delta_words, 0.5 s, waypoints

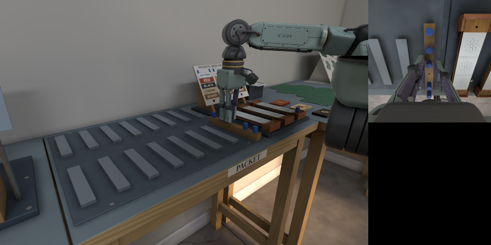R 145 220 638, 0 100 0, 80 0 60, 24. Base. Camera 260, 0 36 93, 100 1 0

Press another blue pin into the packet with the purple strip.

R down 4 tipaway 0 close 24 B500500500
